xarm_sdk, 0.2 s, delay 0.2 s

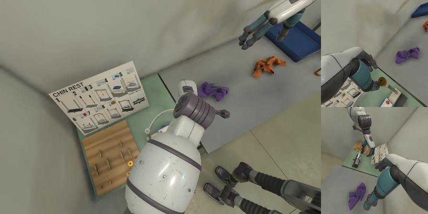R 514 -306 436, 0 0 -100, 59 81 0, 119, tips 21 -14 152, 30 130 154, 6 130 155. L 612 5 271, 6 -6 -100, -69 72 -8, 46, tips 17 -22 154, 34 -88 155, 9 -89 155. Base. Camera 502 276 837, 28 -29 -91, -75 -66 -2
right.set_servo_cartesian([513.6, -305.9, 435.8, -179.7, -0.1, 143.9])
right.set_gripper_position(850)
right.move_thumb(21.4, -13.6, 151.9)
right.move_index(29.9, 129.6, 153.6)
right.move_middle(5.8, 130.3, 154.5)
left.set_servo_cartesian([612.3, 4.9, 270.6, -175.3, 0.1, -136.3])
left.set_gripper_position(326)
left.move_thumb(17.2, -22.3, 153.5)
left.move_index(34.1, -87.9, 155.0)
left.move_middle(8.6, -88.8, 154.8)
base.move(0.0, 0.0, 0.0)

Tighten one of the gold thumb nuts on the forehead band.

right.set_servo_cartesian([513.5, -307.6, 435.3, -179.8, -0.2, 143.9])
right.move_thumb(21.2, -13.5, 151.9)
right.move_index(30.0, 129.5, 153.6)
right.move_middle(5.7, 130.2, 154.5)
left.set_servo_cartesian([599.8, -21.7, 270.5, -175.0, 0.2, -136.3])
left.set_gripper_position(243)
left.move_thumb(24.1, -33.8, 152.1)
left.move_middle(8.6, -88.7, 154.9)
base.move(0.3, -0.3, 0.0)
